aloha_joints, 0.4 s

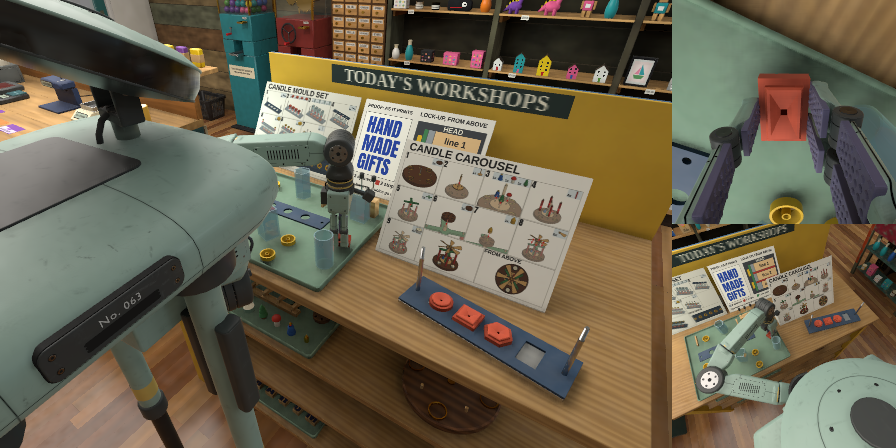R joints -57 102 78 122 73 94 3, 618 -42 48, 0 0 -100, -94 -34 0, 36. Torso joints 619. Base. Camera -120 -442 652, 72 40 -56, 48 -88 -2
[-0.992, 1.777, 1.354, 2.130, 1.283, 1.639, 0.055, 0.30, 0.619, 0.000, 0.000, 0.000]

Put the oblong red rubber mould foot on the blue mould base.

[-0.868, 1.880, 1.264, 2.004, 1.157, 1.708, -0.053, 0.22, 0.618, 0.000, 0.000, 0.000]
